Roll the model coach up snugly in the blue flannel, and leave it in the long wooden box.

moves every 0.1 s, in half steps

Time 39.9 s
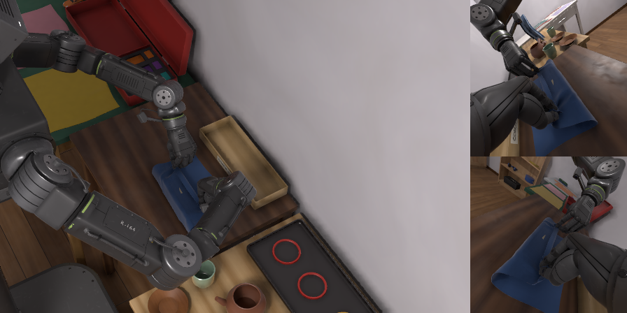C552 R484881505486599495452497587000t513528603i518537604m504535604r489538602l476540592e470818426 L465881536490599491445502584000t513474604i517463604m504465604r490462602l477460592e389823583

L499504502500498500500
hold
hold
hold
R498498499
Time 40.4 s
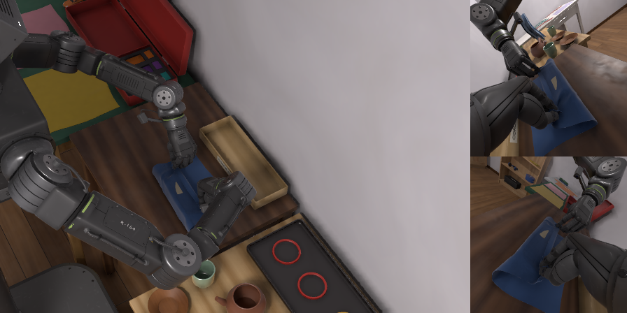C552 R484882505487599495451498587000t513528603i518537604m504535604r489538602l476540592e470818426 L465882536490599490445502583000t513474604i517463604m504465604r490462602l477460592e389824583

hold
R500496500
hold
hold
R498498499
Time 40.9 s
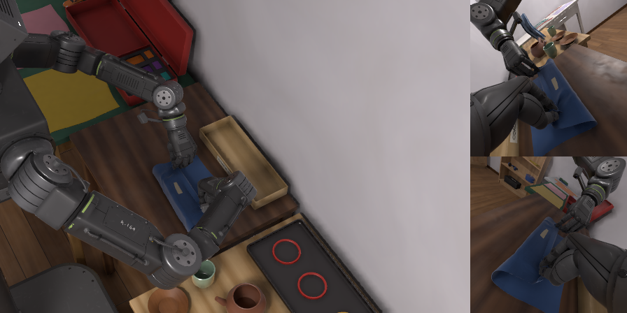C552 R485881505487599495451498587000t513528603i518537604m504535604r489538602l476540592e470818426 L465882536490599490445502583000t513474604i517463604m504465604r490462602l477460592e389824583

hold
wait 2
Rt502517494i498492496m500499499r500503501l499503501 Lt502479492i499508496m500501499r499497501l499497501
Rt501503499i500509502m499514502r499514502l497513502 Lt501495498i501491502m499486503r499489502l496488503
Rt500485502i500527503m498533504r499528501l498527501 Lt500513501i501470504m498467504r497471501l498474502
Rt500477502i500532501m499532501r500529500l501529499 Lt500521501i500469502m500468501r499473500l501472499
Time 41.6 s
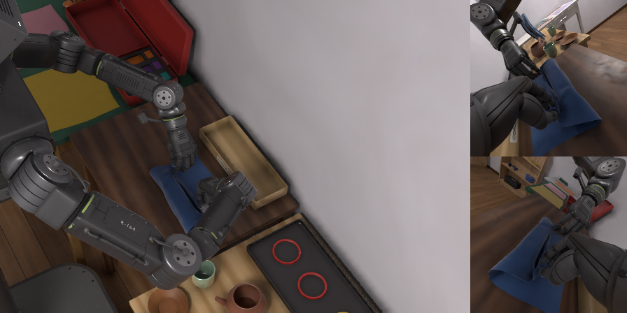C552 R485882505487599495451498587021t513522604i519553607m502557607r488558604l473559594e470818426 L465882536490599490445502583022t513478604i518445607m502442607r487443604l473441595e389824583

Ri499524500m501520499r501519498l503519498 Lt500521501i499479499m501480498r501483499
Ri499513499m502509498r501509498l502510498 Lt500511500i499489498m501491498r502490498
Ri499505499l502504499 Lt500504500l502495499
Rr500502500 Ll501497499
Rm500501500
hold
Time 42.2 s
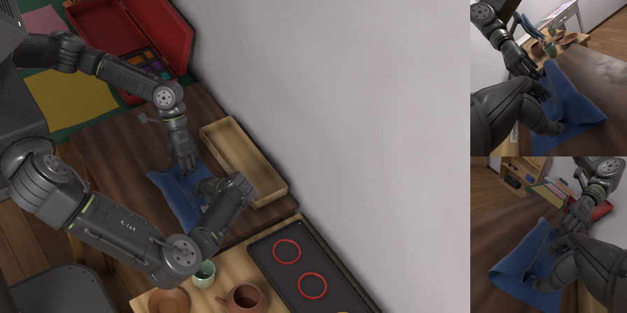C552 R485882505487599495451498587053t513506605i517572605m504572605r489573602l477574592e470818426 L465882536490599490445502583053t513494604i517428605m503428605r489428602l477426592e389824583

hold
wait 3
R498486499 L498486499
R500464500 L498464499e505480513
R514460502503500493500 L511458516505502494500
R541474507509500484500 L531474538511502485500
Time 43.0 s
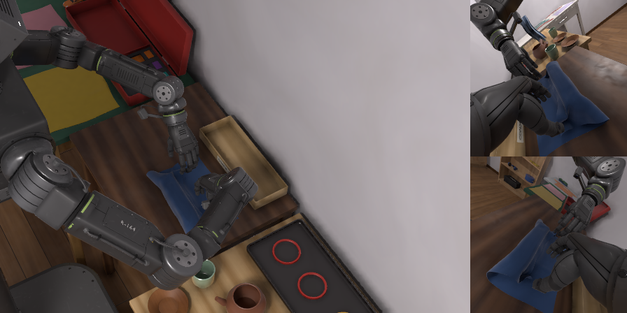C552 R486877505489599496451498587053t513506605i517572605m503572605r489573602l477574592e470816425 L466877537491599492445502584053t513494604i517428605m503428605r489428602l477426592e390821584

R565504512513502475500 L549502562515502476500
R579528516517502472500 L560528571517500472500
R572552515513502475500 L556550565515500476500
R553570515 L543570546
R530574511504500491500 L527576528
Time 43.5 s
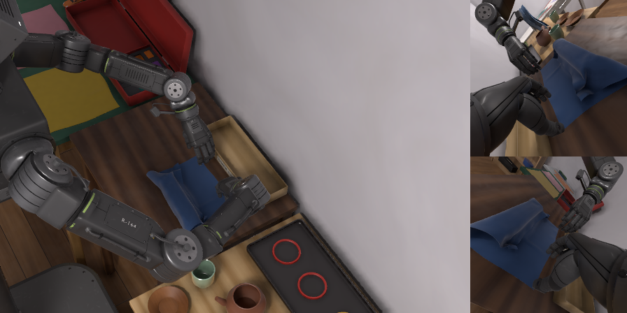C552 R500884508503600505452498588053t513506605i517572605m503572605r489573602l477574592e470819430 L477884549505600501446502584053t513494604i517428605m503428605r489428602l477426592e393822581

R513568506 L512570512
R501548503 L503550503
R497526501 L497528501
L496510498
hold
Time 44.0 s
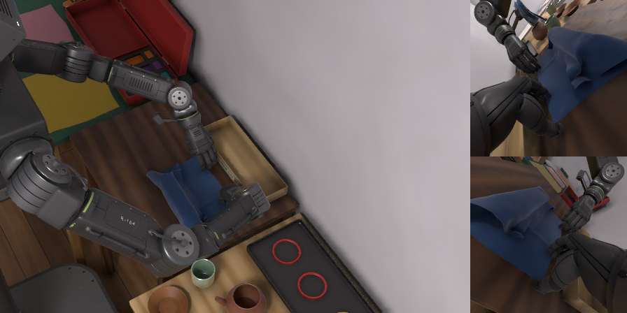C552 R502893509505600505452498588054t512506604i517572605m503572605r489573602l477574592e468823436 L479893550507600502446502584053t512494604i517428605m503428605r489428602l477426592e396825575

Rt500501500
hold
Rt500503500i500496500m500497500r500497500l500497500 Lt501496500i501502500m501503500r500503500l500503500
R497506501t500506500i500494500m500495500r500495500l500495500 L498506499t501494500i500505500m501505500r500505500l500506500
R497506503m500495500r500495500 L499508497m500505500r500505500
R495506506i500495500m500495500r500495500l499496500 L501508494m500505500r500505500l500505500
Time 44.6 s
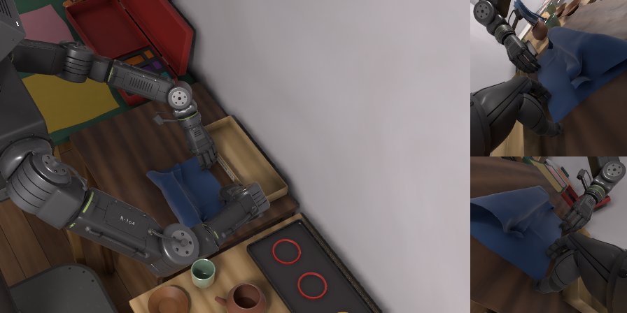C552 R502893509506600505452499588050t512506604i517568605m503568605r489568602l477570592e468823436 L479893550507600502446502584051t512494604i517429605m504432605r489432602l477431592e396825575

R494506508i500495500m500495500r500495500l500495500 L502508495i500505500m500505500r500505500l500505500
R494506508i500495500m500495500r500495500 L502508495i500505500m500505500r500505500l500505500
R495506506t500501500i500495500m500495500r500495500l500495500 L502508495t501498500i500505500m500505500r500505500l500505500
R495506506i500495500m500495500r500495500l500496500 L501508492i500505500m500505500r500504500l500505500
R495506506i500495500m500495500r500495500l500496500 L501508492i500505500m500505500r500504500l500505500
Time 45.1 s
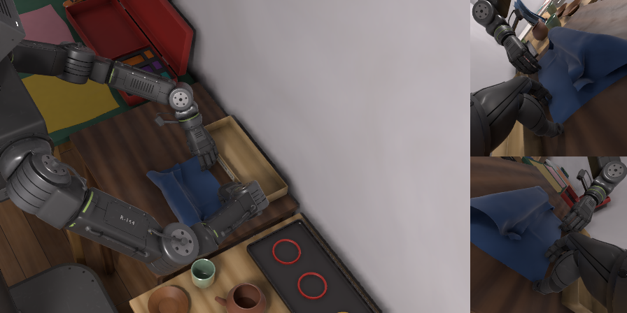C552 R501893511505600505452498588044t512504604i517562605m504560605r489561602l477563592e468823437 L480893549507600502446502584045t512495604i518434605m504440605r489439602l477439592e397825574

R495506506i500496500m500495500r500495500l500495500 L501508494i500505500m500505500r500504500l500505500
R495506506i500496500m500495499r500495500l500495500 L501508494i500505500m500505500r500504500l500505500
R495506506i500496500m500494499r500495500l500495500 L501508494i500505500m500505500r500504500l500505500
R495504506i500496500m500495500r500495500l500495500 L501508494m500505500r500504500l500505500
R495504506i500496500m500496500r500495500l500495500 L501508494i500504500m500505500r500504500l500505500
